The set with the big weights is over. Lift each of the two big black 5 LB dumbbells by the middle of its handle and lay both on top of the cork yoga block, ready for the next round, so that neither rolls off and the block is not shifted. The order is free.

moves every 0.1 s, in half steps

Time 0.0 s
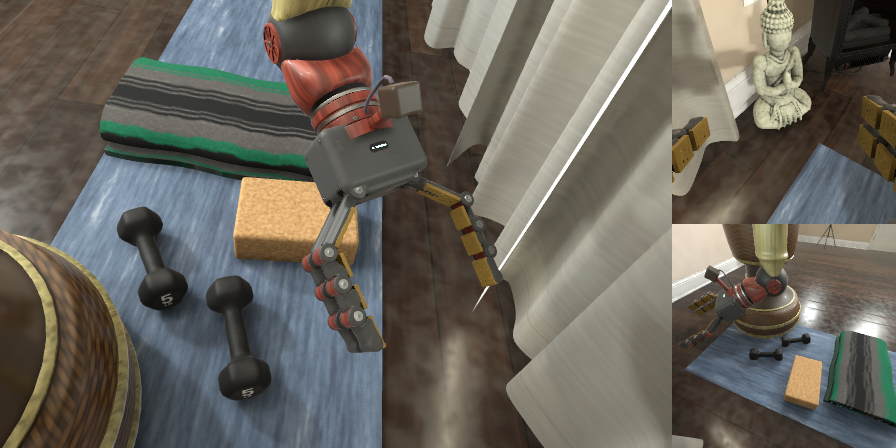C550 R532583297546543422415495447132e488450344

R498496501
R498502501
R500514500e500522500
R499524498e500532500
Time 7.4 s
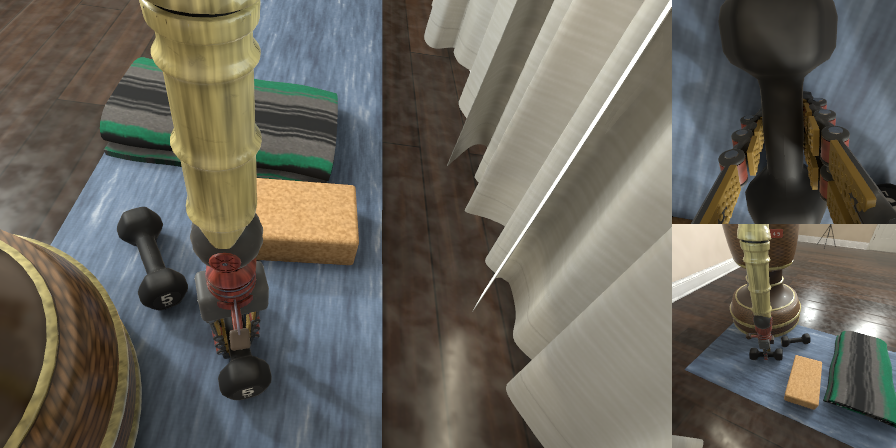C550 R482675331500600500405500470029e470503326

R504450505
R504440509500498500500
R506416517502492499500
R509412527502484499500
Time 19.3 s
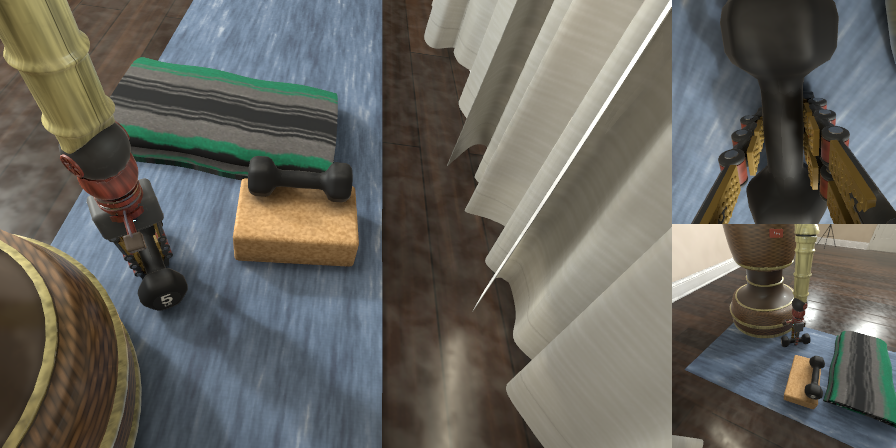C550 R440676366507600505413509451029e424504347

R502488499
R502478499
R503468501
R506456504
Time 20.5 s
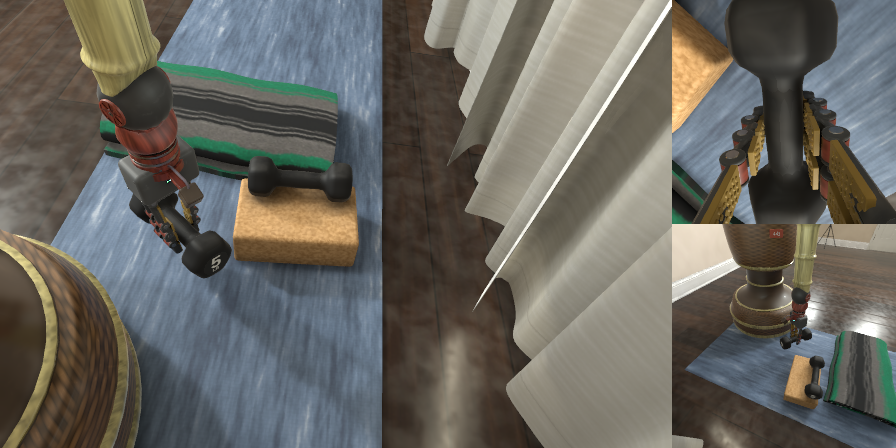C550 R456654368504600505434507425030e439483350

R565458511500466500500
R565462511500466500500
R566464512499466498500
R568468512501466497500
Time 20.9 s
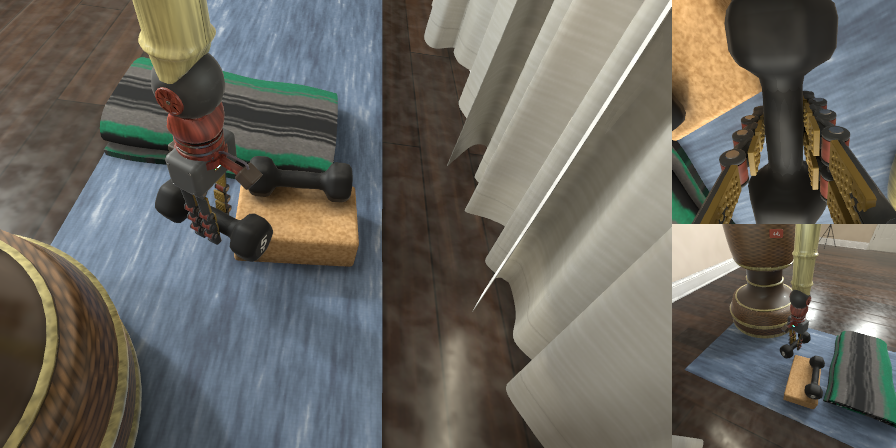C550 R470649371503600506458507410030e453478353

R568468512502466499500
R567468510502466499500
R565470511502466499500
R565472511502468499500
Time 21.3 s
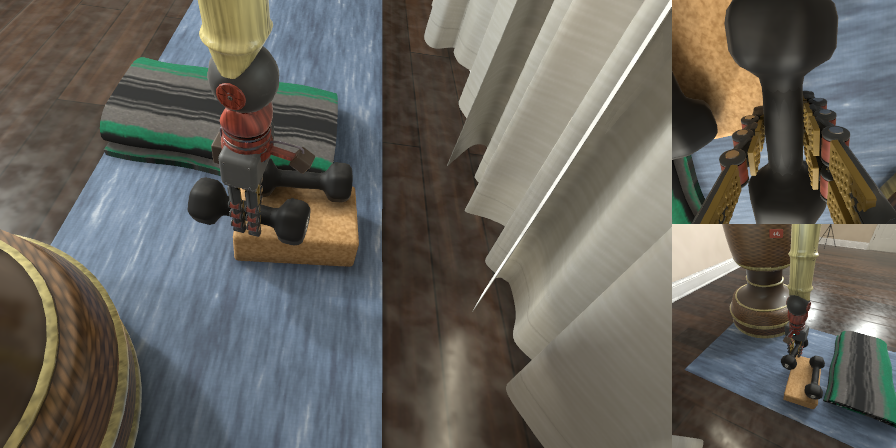C550 R483647373501600508480508402030e466475354

R562476510501472497500e542504500
R560478509501476497500
R560476509503482496500
R554478510504488498500
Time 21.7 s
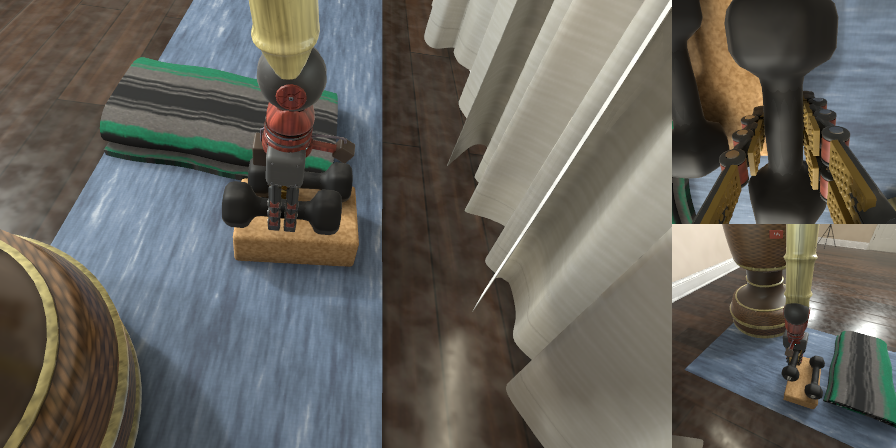C550 R496646375500600509500509400030e473475353

R541484507502494499500
R528486502
R517484503
R508482503e510508506
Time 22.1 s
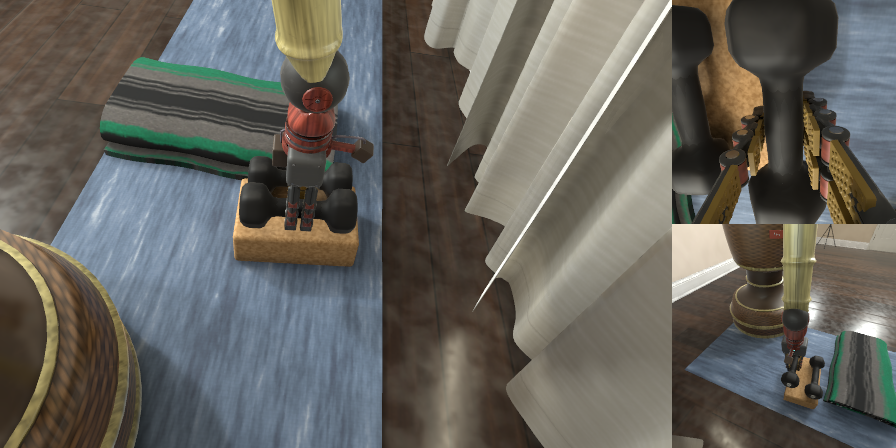C550 R503646376500600509503509400030e476477351

Re508506507
Re508506507
Re507506505
Re507506505
Re507506505
R500484500
R501488502
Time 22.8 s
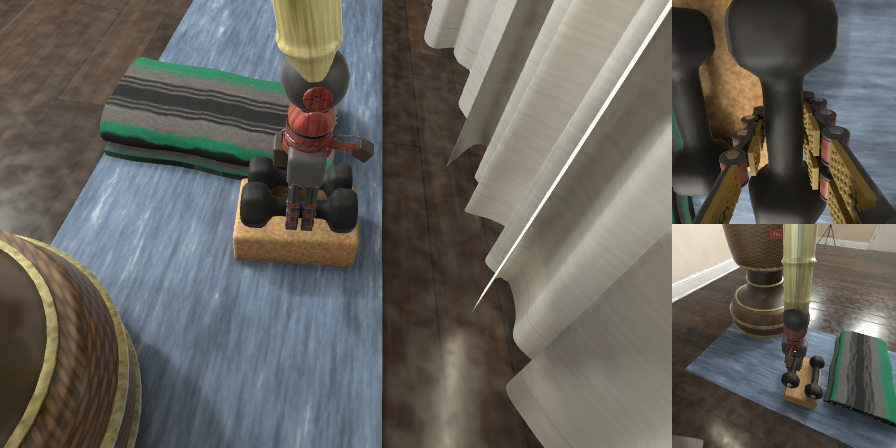C550 R503646377500600509503509400030e476477352

R501494506502500499500e502522504
R501506511506498499500e495536494
R501516511509498500500e489548487
R501514506509500500500e491546486
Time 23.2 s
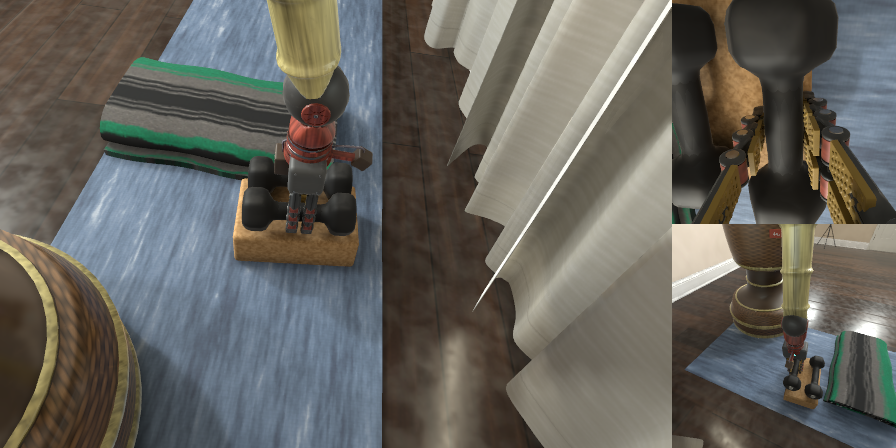C550 R503652379499599513504513401030e474483350

R501508502
R501498497e501524497
R502492499
R502488499
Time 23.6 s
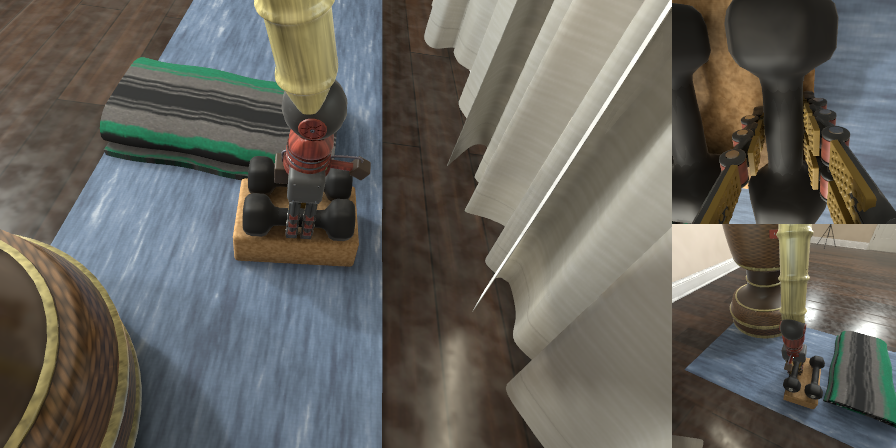C550 R504655379499599514503514401030e472488348

R499488498
R499490498
R500502500500500500512
hold
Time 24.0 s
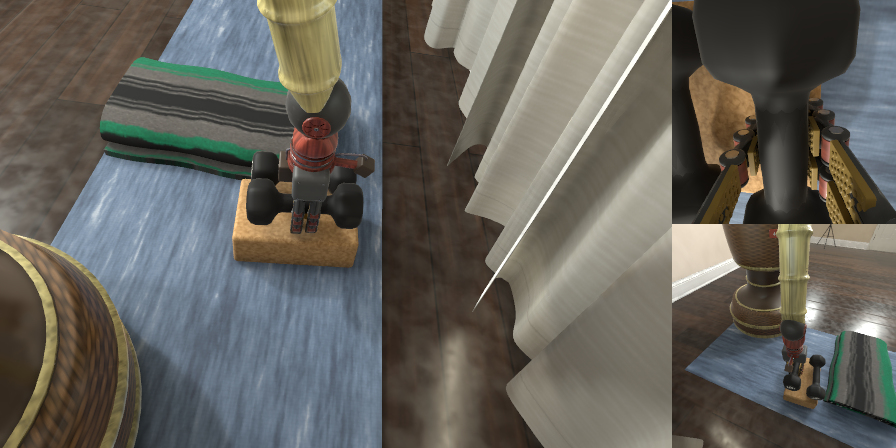C550 R505654380500599516503516401027e472489348

R499500498500500500500
hold
hold
R496488497498500501497
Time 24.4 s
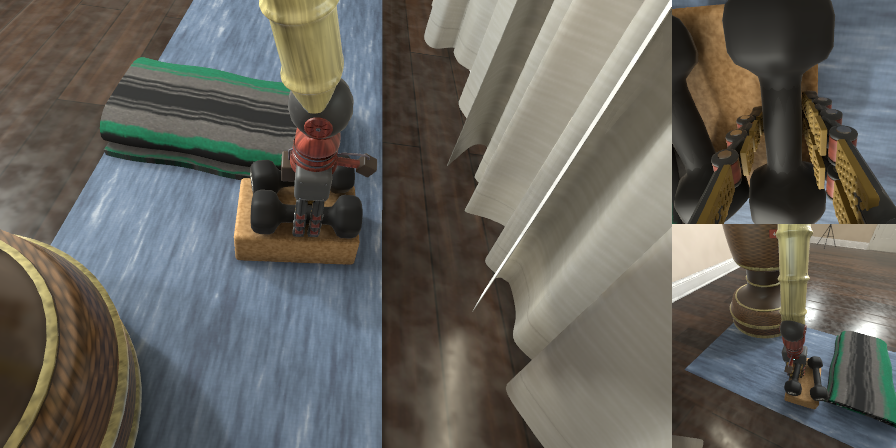C550 R507654381501599516504516401038e472489348

R488500494
hold
R496496500
R496488500500500500503
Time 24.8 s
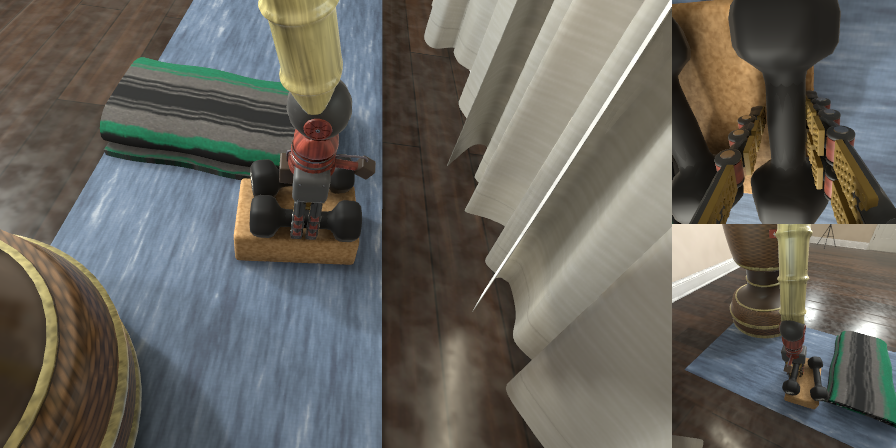C550 R506655380500599515503515401035e473489348

R496476500
R496458497
R497440495500500500515
R498426492
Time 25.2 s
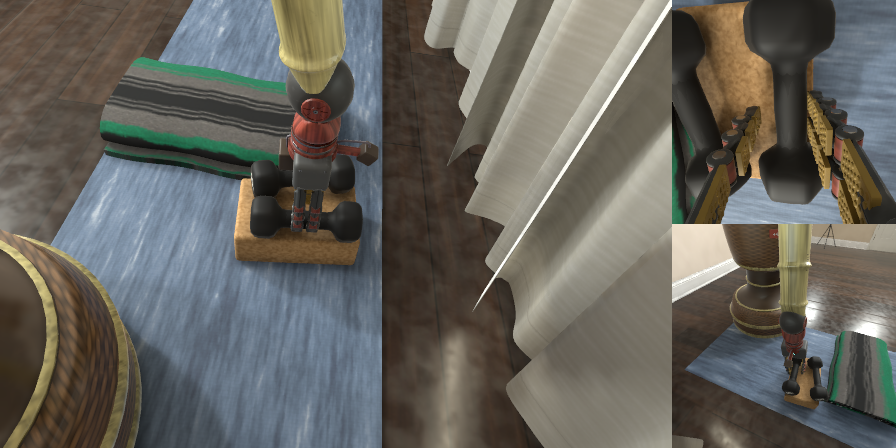C550 R506645379501599515504515401047e474481349

R497418490501500502510
R494412487
R494406487499500503510
R495412489
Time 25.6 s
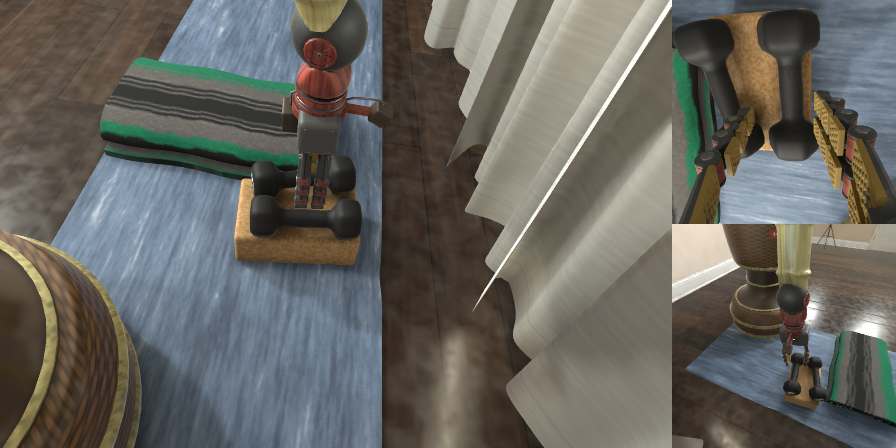C550 R506626377501599516503516401060e476461348

R493426490498500501504
R492448493
R493470495
R494486496
